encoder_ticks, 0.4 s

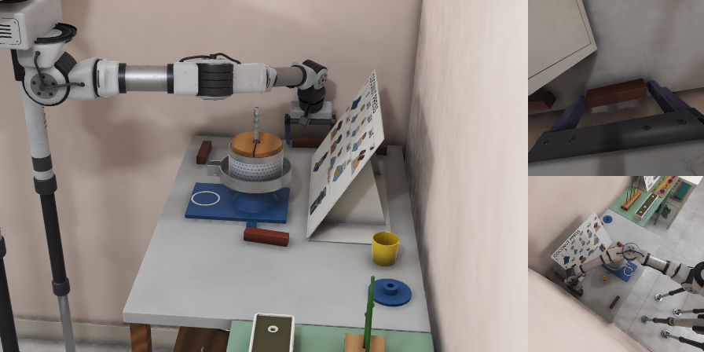R joints -5 91 -108 57 -70 63 141, 794 415 22, -1 27 -96, -99 -10 -1, 110. Torso joints 643. Base. Camera 945 -1577 961, -12 88 -47, 99 15 2
1990,3085,820,2699,1256,2759,3658,110,643,0,0,2048

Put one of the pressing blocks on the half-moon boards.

1991,3085,820,2700,1255,2759,3659,70,643,0,0,2048
